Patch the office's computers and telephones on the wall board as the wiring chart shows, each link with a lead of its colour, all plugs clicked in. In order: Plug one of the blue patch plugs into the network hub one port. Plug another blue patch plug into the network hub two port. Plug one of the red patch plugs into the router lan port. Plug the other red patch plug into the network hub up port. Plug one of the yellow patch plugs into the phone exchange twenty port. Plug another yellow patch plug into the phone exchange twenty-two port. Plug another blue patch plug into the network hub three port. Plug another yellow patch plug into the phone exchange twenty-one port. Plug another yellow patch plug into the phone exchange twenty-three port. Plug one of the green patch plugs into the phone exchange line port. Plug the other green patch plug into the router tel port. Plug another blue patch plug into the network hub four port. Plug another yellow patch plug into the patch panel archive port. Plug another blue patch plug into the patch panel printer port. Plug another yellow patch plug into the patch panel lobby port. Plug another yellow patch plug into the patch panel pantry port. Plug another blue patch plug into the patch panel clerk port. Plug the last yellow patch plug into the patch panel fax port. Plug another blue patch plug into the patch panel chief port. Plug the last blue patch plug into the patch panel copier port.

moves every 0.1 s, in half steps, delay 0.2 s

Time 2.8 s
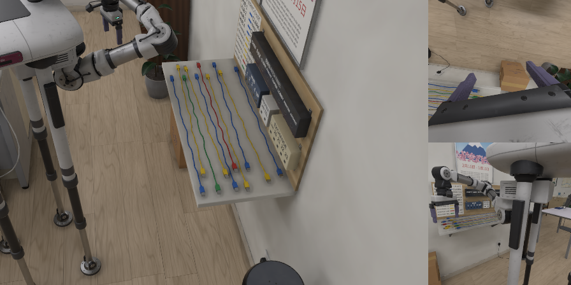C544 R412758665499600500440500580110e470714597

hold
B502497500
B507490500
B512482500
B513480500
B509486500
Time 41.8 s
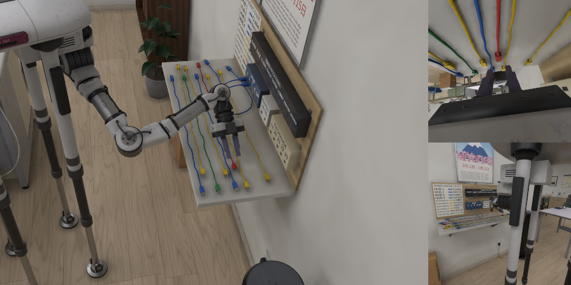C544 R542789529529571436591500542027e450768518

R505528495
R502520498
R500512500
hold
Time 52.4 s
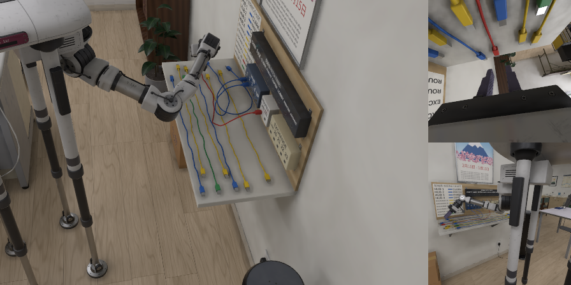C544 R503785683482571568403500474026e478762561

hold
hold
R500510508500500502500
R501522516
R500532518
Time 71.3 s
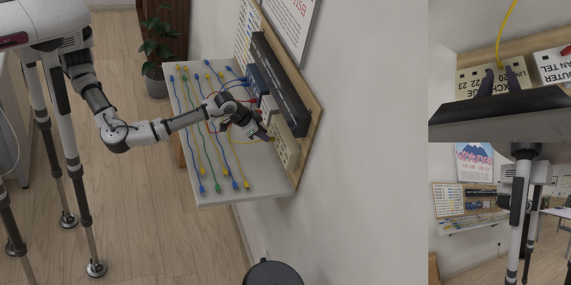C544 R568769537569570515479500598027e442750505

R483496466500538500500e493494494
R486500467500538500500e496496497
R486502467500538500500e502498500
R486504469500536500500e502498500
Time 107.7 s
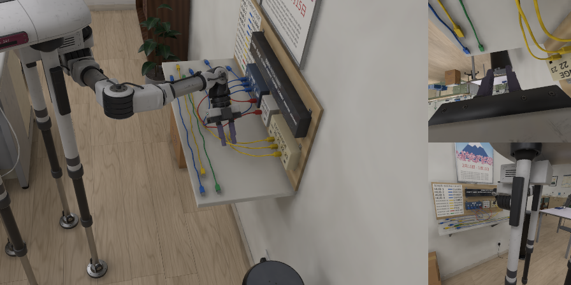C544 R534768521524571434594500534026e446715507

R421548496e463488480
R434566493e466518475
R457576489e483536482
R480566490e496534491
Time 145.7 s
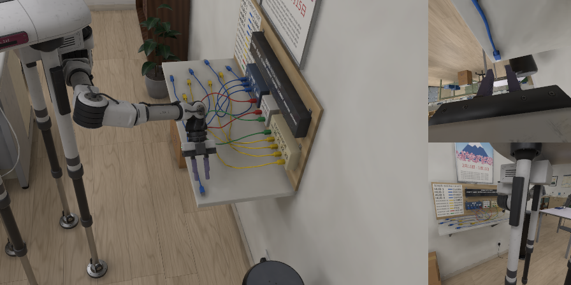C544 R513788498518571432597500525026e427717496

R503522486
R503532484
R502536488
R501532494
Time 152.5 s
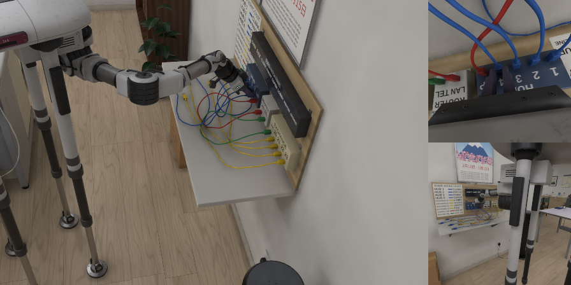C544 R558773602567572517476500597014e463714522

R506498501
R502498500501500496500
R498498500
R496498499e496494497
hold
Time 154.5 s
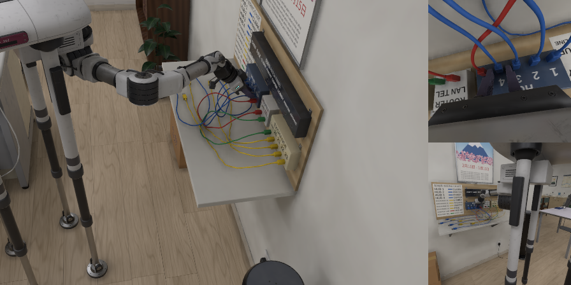C544 R558773602568571517476500597026e463713521

R439474520500488500500e475474483
R438482532500478500500e477478485
R443492541498468500500e480488486
R448500544500464500500e486496489
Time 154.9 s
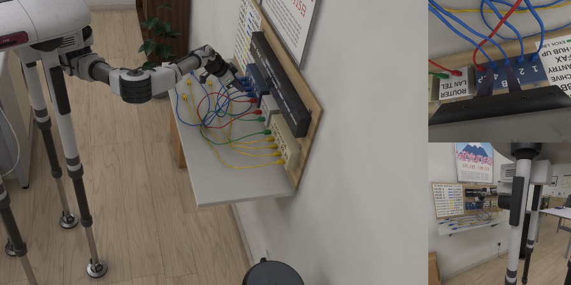C544 R547766605567571522469500595026e458709518

R452502543500464500500e488498489
R455502542500462500500e489496492
R455502542500462502500e493494496
R457502538500464502500e495494497
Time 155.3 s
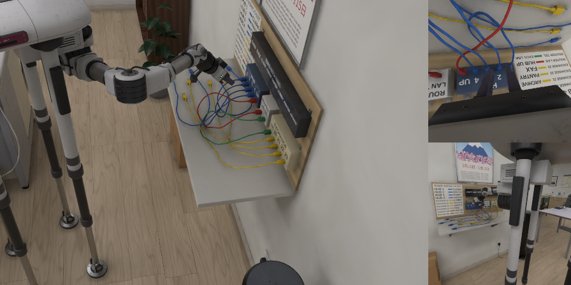C544 R535766614560571538446501584026e454707515

R457502538500464500500e496498497
R458504536500464500500e499506496
R456504536500464500500e501512496
R456504536502462500500e504518499
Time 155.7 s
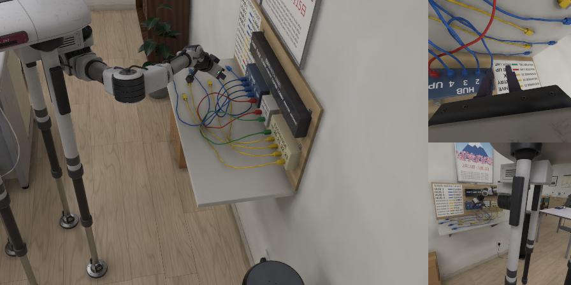C544 R526766622547571553425501566026e453706514

R456506534502462500500
R458508534500464500500
R456508534500464500500
R456510534500462500500
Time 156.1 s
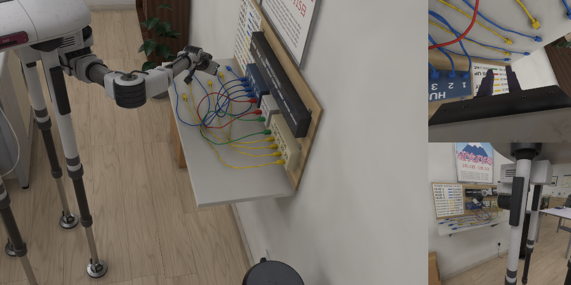C544 R517767630531570564410500543026e454710514

R456514534500462500500e520546510
R456520534500464502500e523540517
R457526532500464502500e524542521
R459532530500464500500
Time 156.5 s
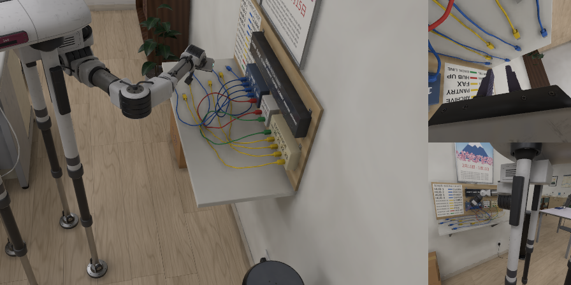C544 R507770637512570570401500517026e457720515

R461538529500464498500
R466550528500468500500
R474560525500472500500e521546527
R484556519500484500500
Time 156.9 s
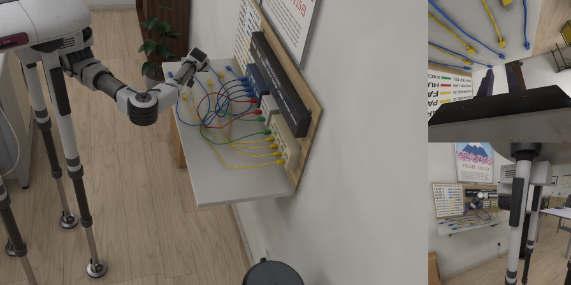C544 R498778644493570571400500491026e462731519

R491544513
R497526505
hold
hold
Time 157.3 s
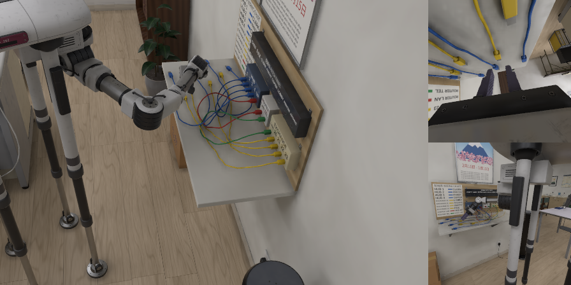C544 R495789647486570570402500481026e465739523

hold
hold
R498510508
R497520516
R496528518
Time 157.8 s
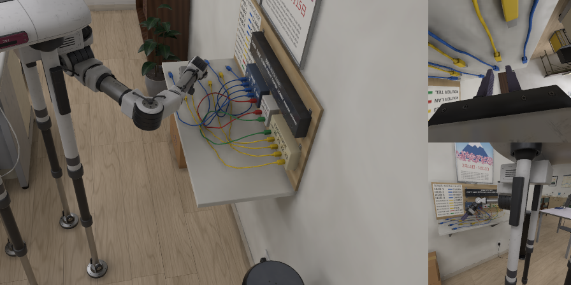C544 R495789647486571570402500481026e465740524

R500532512498500500500
R501530506
R499522504e503504505
R500512502
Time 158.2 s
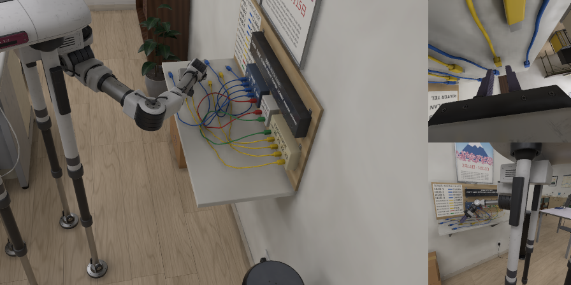C544 R494795650486571569402500481026e467742526

hold
hold
R500500498500500500473
hold
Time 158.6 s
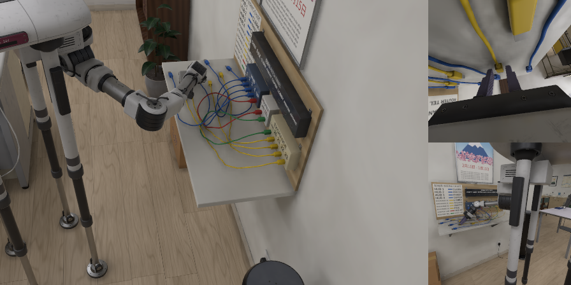C544 R494798651486571569402500481026e468743527

hold
hold
hold
hold
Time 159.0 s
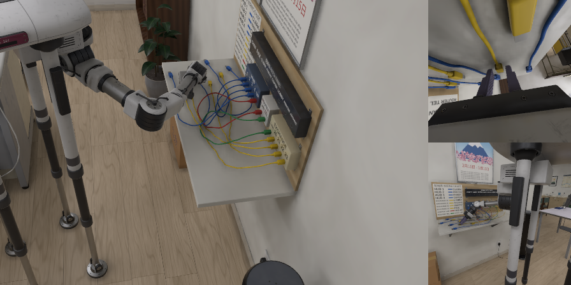C544 R494798651486571569402500481023e467743527

hold
hold
R494480499
R493458494
R498436479500504500500e488464479
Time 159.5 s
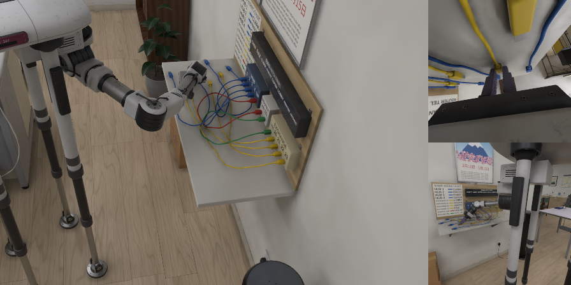C544 R494797651486571569402500481014e467743527

R505422466500510500500e480452469
R517418448500518500500e466452456
R530424433500522500500e456454448
R541434421502526500500e446462446
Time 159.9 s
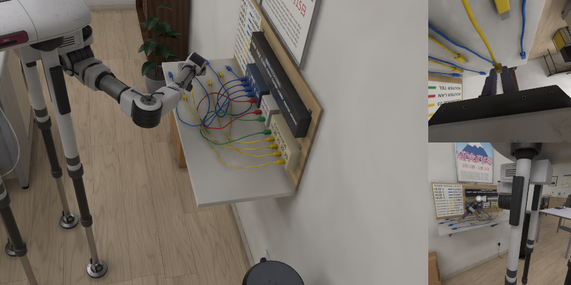C544 R495783645490571570401500486014e465736522

R546444415502530500500e443466451
R551454412500532500500e442472453
R551460410500534502500e441474457
R553460409500534500500e444468464
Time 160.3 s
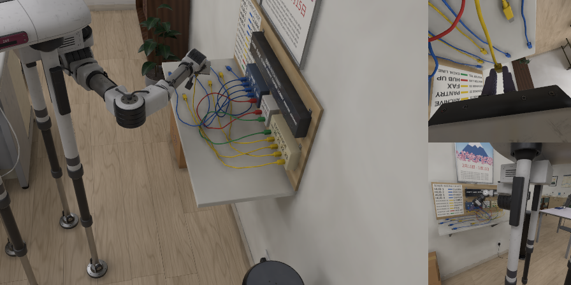C544 R504769628505571570400500507014e454727511

R554466407500536500500e445472468
R554468405500536500500e448474473
R554470405500536500500e451472478
R555470403500538500500e455468483
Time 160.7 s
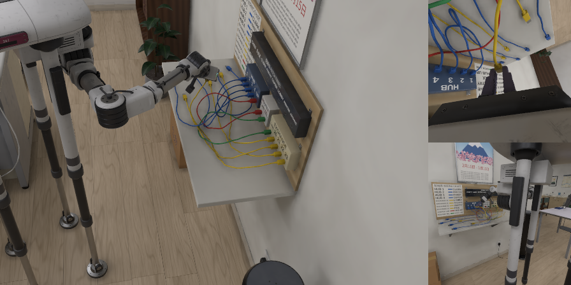C544 R516761608523571567406500533014e441721503

R553472403500538500500e458470485
R553472401500538500500e465470491
R555474401500538500500e471470494
R555474401498538500500e476470497
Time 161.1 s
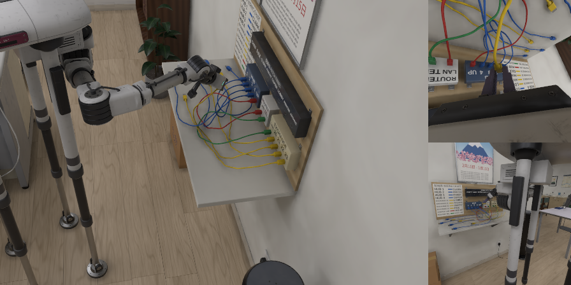C544 R527754587541571558418499558014e431715498

R553474401498536500500e482470500
R553474401500536500500e487470503
R553476401500536500500e491474504
R551474398500534498500e497476505
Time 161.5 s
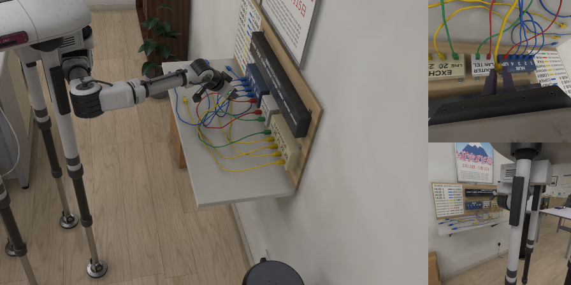C544 R539749565555571544437500578014e426709498

R551474398500532498500e503480507
R551474400500532500500e509484508
R551476402500530500500e518490510
R555474403498524500500e526492513
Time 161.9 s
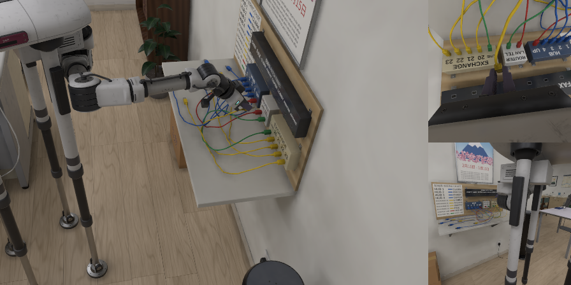C544 R551743543564571530459499591014e425704499

R558474408498520500500e536500515
R563476421500512500500e549508520
R564480438
R555486460
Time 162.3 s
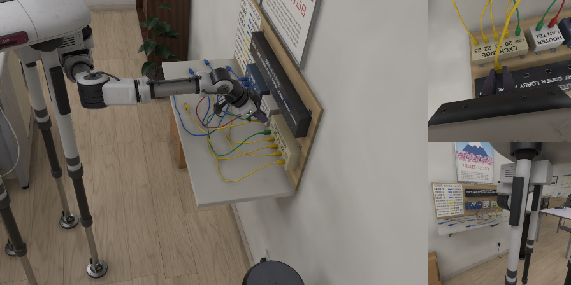C544 R563738522568571518475500597014e431703501

R543494478
R524496491
hold
hold
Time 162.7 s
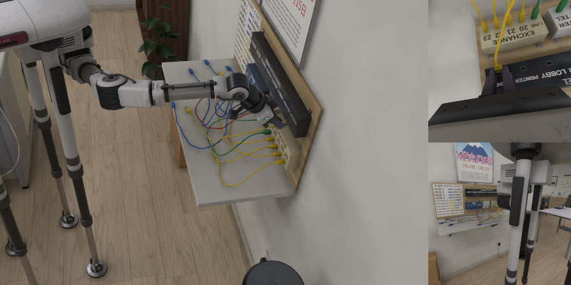C544 R574736515568571518475500597014e443707507

hold
hold
hold
hold
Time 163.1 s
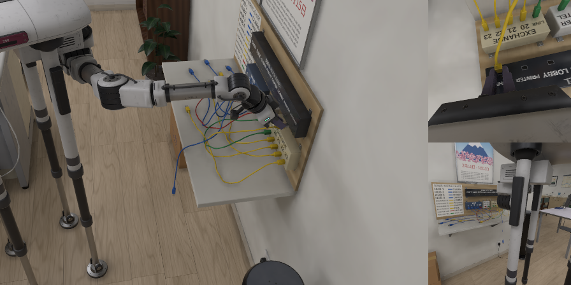C544 R574735515568571517475500597014e444707507

hold
hold
hold
hold
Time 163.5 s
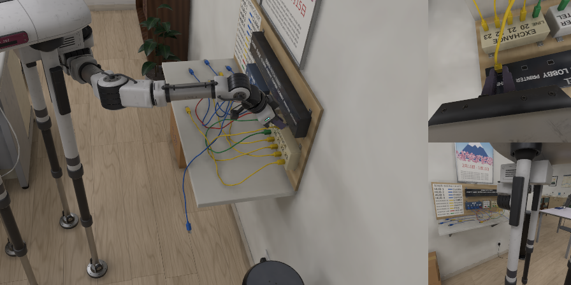C544 R574735515568571518475500597014e444707507

hold
hold
hold
hold
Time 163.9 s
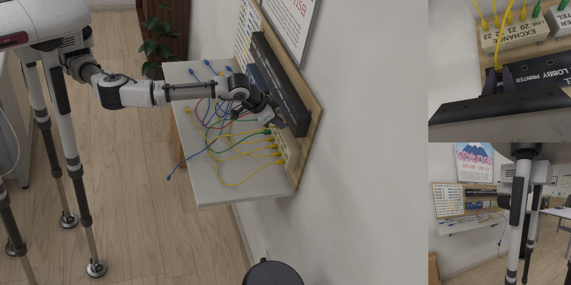C544 R574736515568571518475500597014e444707507

hold
hold
hold
hold
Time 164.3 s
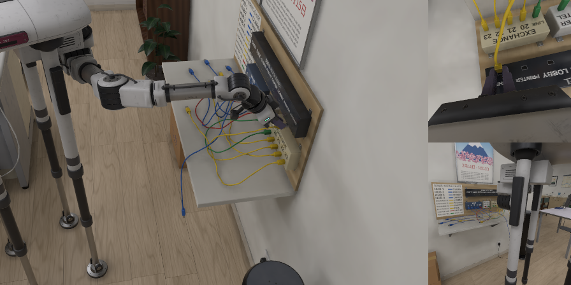C544 R574736515568571518475500597014e444707507

hold
hold
hold
hold
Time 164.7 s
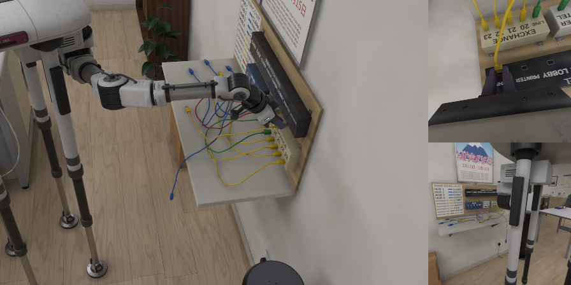C544 R574736515568571518475500597014e444707507

hold
hold
hold
R505498497500500498500
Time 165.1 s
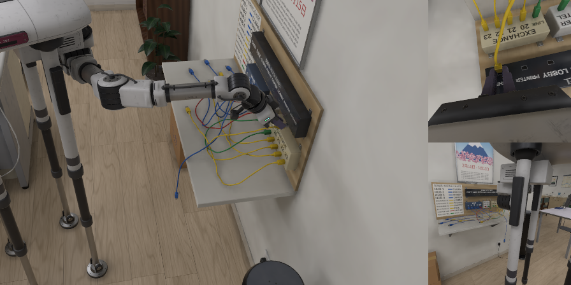C544 R574736515568571518475500597014e444707507

R509498494
R511500496
R510500500
R510498502
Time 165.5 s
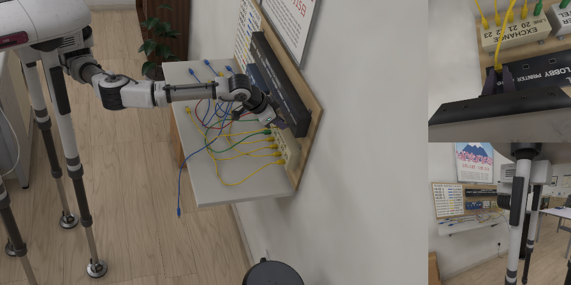C544 R575735514569570518475500597014e445708507

R510498502
R509500504
R510500502
R512500502
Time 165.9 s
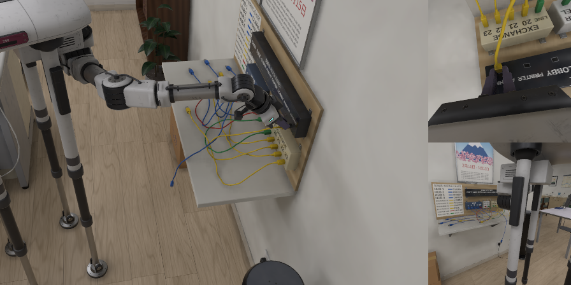C544 R577735514568571518475500597014e447708509

R514500503
R514500503
R516500503
R518500504
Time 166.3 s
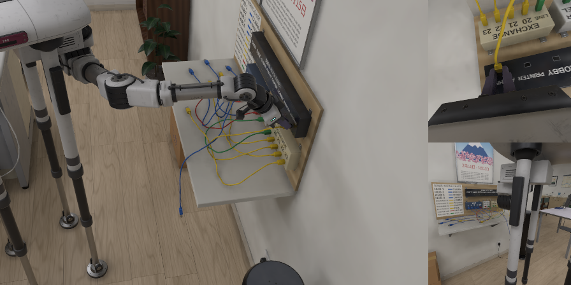C544 R578735515568571518475500597014e449708510

R520500504
hold
hold
R508500502
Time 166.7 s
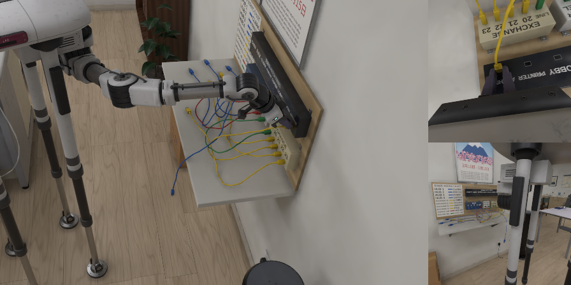C544 R580735515567572518475500597014e451708512

R502500500
R498500500
R496500499
Re492490498
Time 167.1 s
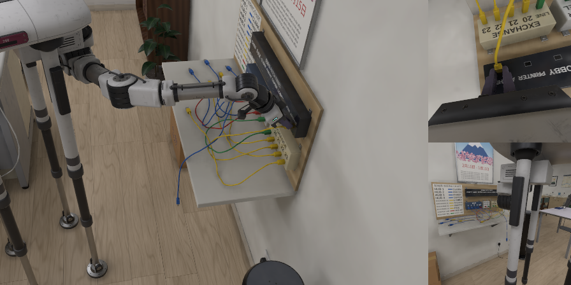C544 R580735515568571518475500597014e450708511

R496500499500500500500
hold
hold
hold
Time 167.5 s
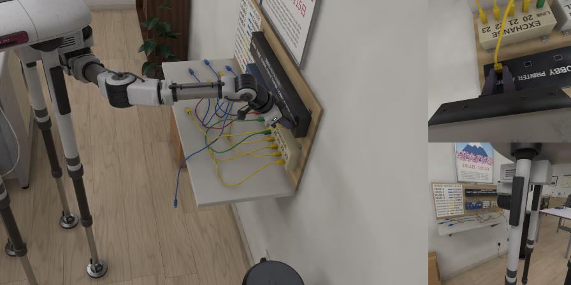C544 R579735515569570517476500597014e449707510

R500500500500500500500
hold
hold
hold
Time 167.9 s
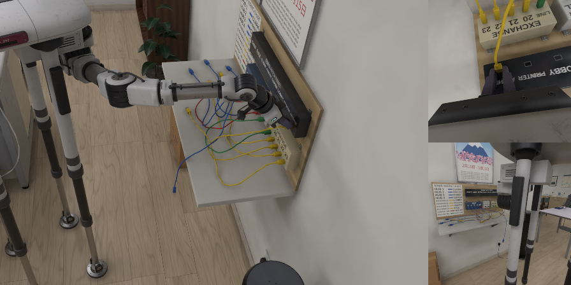C544 R579735515569570517476500597014e449707510

R498500500500500500513
hold
hold
hold
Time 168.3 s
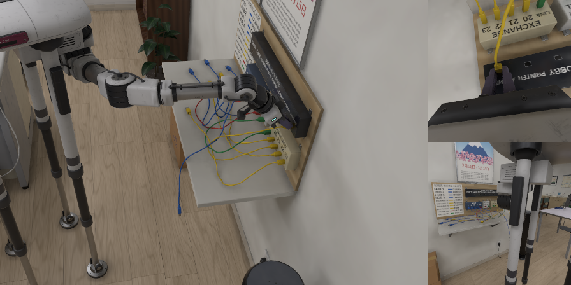C544 R579735515569570517476500597014e449707510

hold
hold
hold
hold
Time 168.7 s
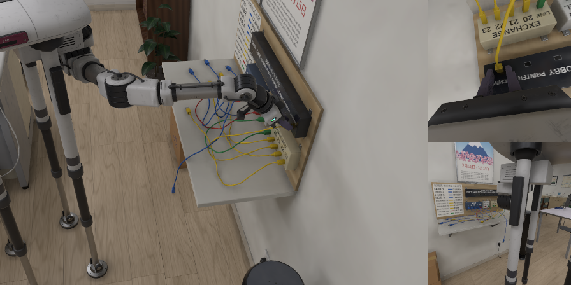C544 R579735515569570517476500597027e449707510

hold
hold
hold
hold
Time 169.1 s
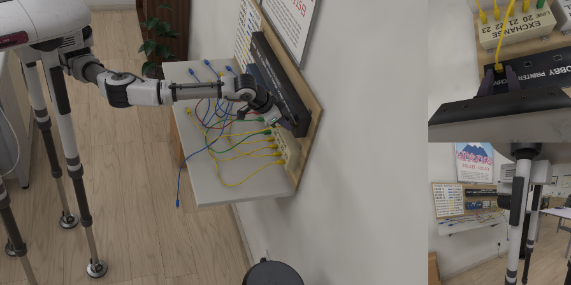C544 R579735515569570517476500597027e449707510

hold
hold
hold
hold
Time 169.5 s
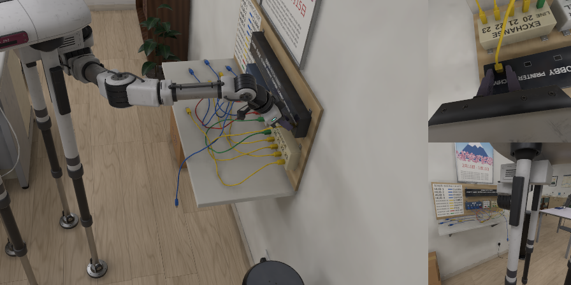C544 R579735515569570517476500597027e449707510

hold
hold
hold
hold
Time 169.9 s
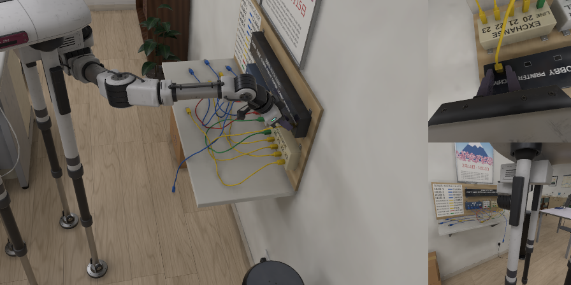C544 R579735515569570517476500597027e449707510

hold
hold
hold
hold
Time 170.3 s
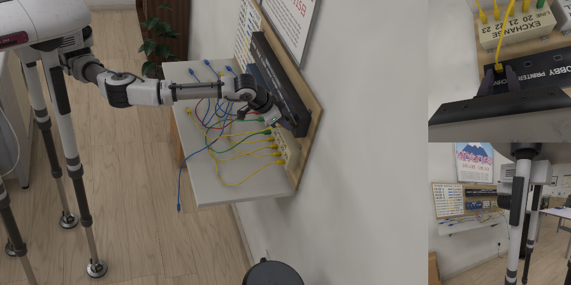C544 R579735515569570517476500597027e449707510

hold
hold
hold
hold
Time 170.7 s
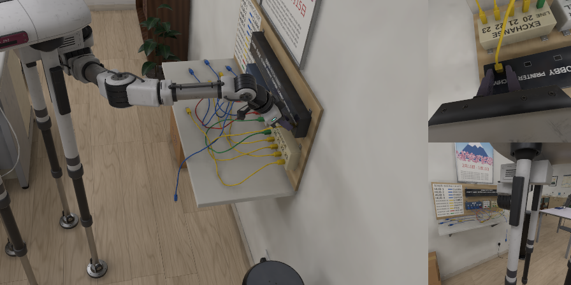C544 R579735515569570517476500597027e449707510

hold
hold
hold
hold
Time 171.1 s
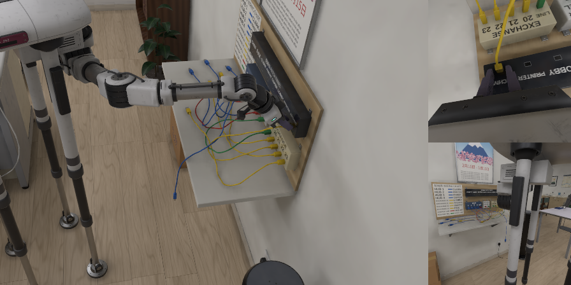C544 R579735515569570517476500597027e449707510

hold
hold
hold
hold
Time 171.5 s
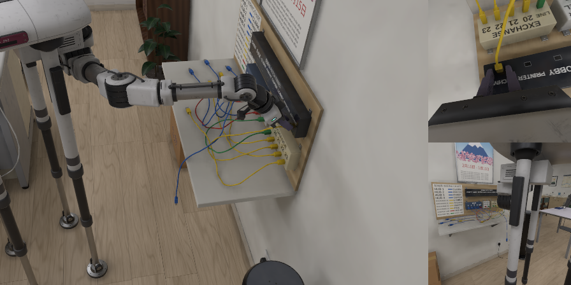C544 R579735515569570517476500597027e449707510

hold
hold
hold
R486486499
